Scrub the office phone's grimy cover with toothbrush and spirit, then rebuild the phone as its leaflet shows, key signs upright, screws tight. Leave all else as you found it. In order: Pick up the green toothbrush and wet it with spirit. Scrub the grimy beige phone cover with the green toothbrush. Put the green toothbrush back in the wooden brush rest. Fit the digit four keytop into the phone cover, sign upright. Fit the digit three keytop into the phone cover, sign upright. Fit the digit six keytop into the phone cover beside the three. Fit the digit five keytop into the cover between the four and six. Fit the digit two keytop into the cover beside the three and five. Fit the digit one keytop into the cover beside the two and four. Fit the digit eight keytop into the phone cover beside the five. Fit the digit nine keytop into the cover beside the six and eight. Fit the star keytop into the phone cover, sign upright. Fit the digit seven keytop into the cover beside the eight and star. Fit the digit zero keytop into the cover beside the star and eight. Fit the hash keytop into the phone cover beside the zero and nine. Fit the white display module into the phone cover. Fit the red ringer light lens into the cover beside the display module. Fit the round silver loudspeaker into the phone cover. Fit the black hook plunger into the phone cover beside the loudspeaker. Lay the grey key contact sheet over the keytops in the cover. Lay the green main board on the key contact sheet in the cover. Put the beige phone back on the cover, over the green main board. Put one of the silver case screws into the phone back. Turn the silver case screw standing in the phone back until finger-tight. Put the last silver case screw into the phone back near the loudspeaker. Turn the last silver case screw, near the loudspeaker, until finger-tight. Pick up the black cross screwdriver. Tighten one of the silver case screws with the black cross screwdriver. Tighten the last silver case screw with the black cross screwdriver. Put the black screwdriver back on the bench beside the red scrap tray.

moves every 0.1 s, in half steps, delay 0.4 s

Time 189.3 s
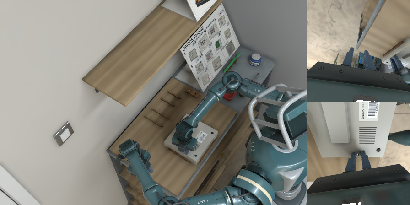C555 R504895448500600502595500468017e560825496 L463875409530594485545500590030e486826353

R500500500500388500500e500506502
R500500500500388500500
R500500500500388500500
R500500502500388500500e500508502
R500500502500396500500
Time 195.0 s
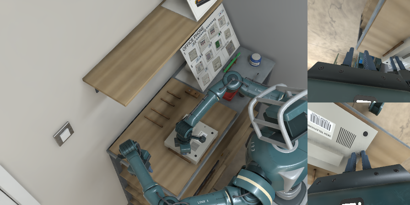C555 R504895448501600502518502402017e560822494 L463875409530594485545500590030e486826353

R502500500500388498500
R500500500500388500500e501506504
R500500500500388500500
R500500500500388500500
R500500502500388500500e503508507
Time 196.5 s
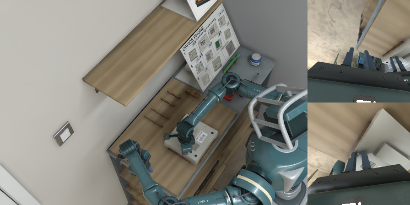C555 R505895448500600501479499598017e560831498 L463875409530594485545500590030e486826354

R500500500500596500500
R498500500500612500500e499490496
R498500500500612500500
R498500500500612502500e500490498
R498500500500612502497
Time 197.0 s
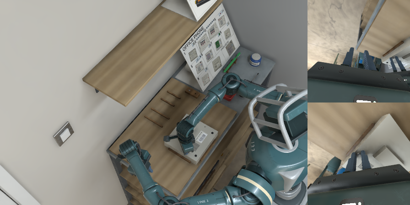C555 R505895448500600501482499598011e560830498 L463875409530594485545500590030e486826353

R498502500500612500500e501486496
R498502500500614500500
R498502500500614500500
R498502500500612500500e499490494
R498502502502612500500
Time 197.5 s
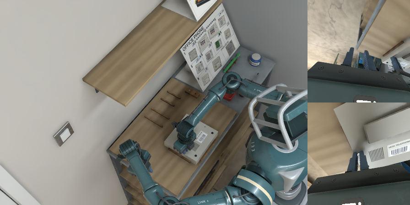C555 R505895448499600501570499572008e560828497 L463875409530594485545500590030e486826353

R500502502502612500500
R500502502502614502500e499484494
R500502502502614502500
R500502502500612500500
R500502502500612500500e500484492
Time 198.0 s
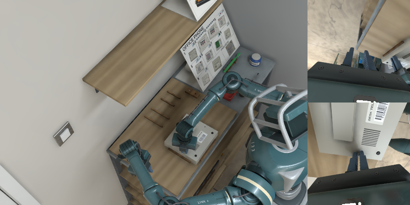C555 R505895448500600502593500463008e560825496 L463875409530594485545500590030e486826353

R500502502500614500500
R502502502502612500500
R502502502502612500500e502482492
R502502502500612500500
R502502502500612500500
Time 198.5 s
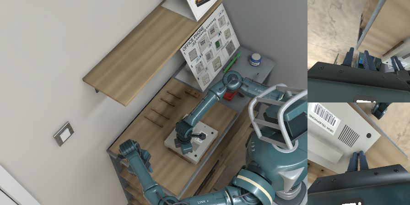C555 R504895448501600502513501401008e560821494 L463875409530594485545500590030e486826354

R502502502500612500500e500482490
R502502502502614500500
R502504502502612500500e501478486
R502504502500612500500
R502504502500606500500e501478484
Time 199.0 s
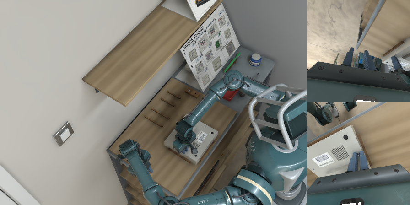C555 R504895448501600501419501441008e560817493 L463875409530594485545500590030e486826353

R502504502500566498500
hold
hold
R502504502500500500500
hold
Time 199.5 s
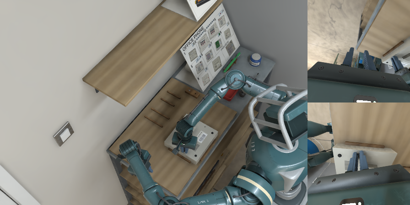C555 R505895448500600500408500540008e561811489 L463875409530594485545500590030e486826353

hold
R502502502502452498509
R500502502500404498500
R498502500498386500500e497524514
R498502498498386500500
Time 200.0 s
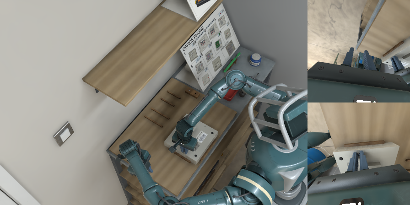C555 R505895448500600500413500550008e561810489 L463875409530594485545500590030e486826353

R501502496500386500500e498520510
R498502498500386500500
R498502498500386498500e497518505
R500502498500388498500
R501502496500388498500
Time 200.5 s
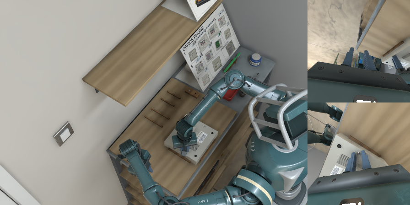C555 R505895449501600501403501475017e560815492 L463875409530594485545500590030e486826354

R500502498500388500500e499516506
R500502500500388500500
R502502500500388498500e499512504
R502502500500388498500
R502502498500388498500
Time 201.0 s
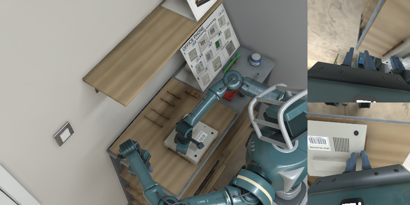C555 R504895448501600502466502406017e560821494 L463875409530594485545500590030e486826354

R502502498500386498500e501510504
R500500500500386500500
R500500500500388500500
R502500500500390500500e501506504
R502500502500388500500
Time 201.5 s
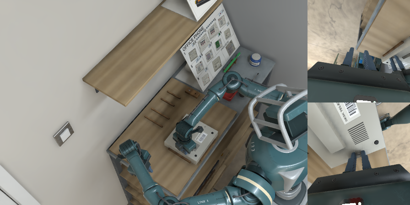C555 R504895448500600502573501432016e560825496 L463875409530594485545500590030e486826353

R500500502500386500500
R500500500500388500500e500506502
R500500500500388500500
R500500500500388500500
R500502502500388500500e500508502
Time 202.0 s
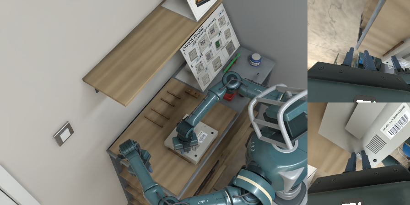C555 R505895448500600502595500531017e560827497 L463875409530594485545500590030e486826353

R500500502500388500500
R500500502500396500500
R500500500500434500500
hold
R500500500500496500500
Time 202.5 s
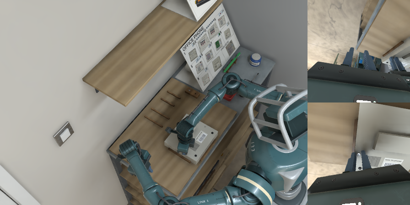C555 R505895448500600501518499598017e560830498 L463875409530594485545500590030e486826353

hold
hold
R500500498500548500491e500488498
R498500498500596500500
R498500498500612500500
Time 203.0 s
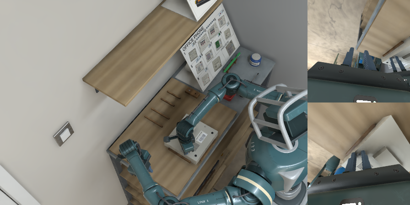C555 R505895448500600501468499595017e560831498 L463875409530594485545500590030e486826354

R498502500500612502500e500490498
R498502500500612502500
R498502500500612500497
R498502500500614500500e497492493
R498502500500614500500
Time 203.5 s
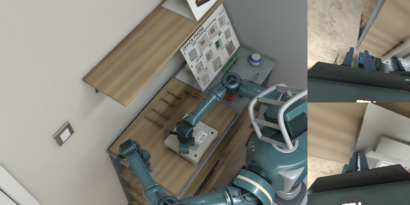C555 R505895448500600501524499597008e560830498 L463875409530594485545500590030e486826354

R498502500500612500500e499486494
R498502500500610500500
R498502502502612500500
R498502502502612500500e499490494
R500502502500612500500
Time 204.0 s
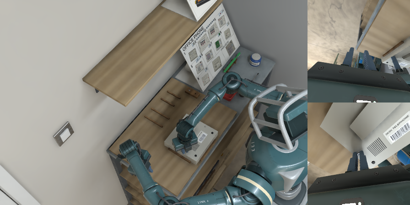C555 R505895448500600501597500525008e560827497 L463875409530594485545500590030e486826354

R500502502500612502500e501484496
R500502502502612500500
R500502502502612500500
R500502502500612500500e501484494
R500502502500612500500
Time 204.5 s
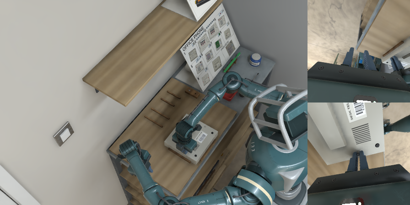C555 R505895448501600502576501435008e560824495 L463875409530594485545500590030e486826353

R502502502502612500500
R502502502502612500500e503482495
R502502502500612500500
R502502502500612500500
R502502502502612500500e500480488
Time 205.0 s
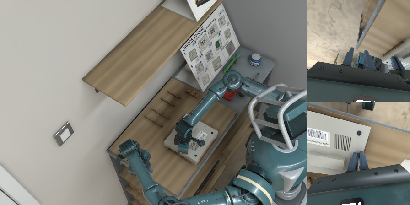C555 R504895448501600501470502405008e560820494 L463875409530594485545500590030e486826354

R502502502502614500500
R502504502502614500500e501476484
R502504500500606500500
R502504500500564500500
R502504500500522500500
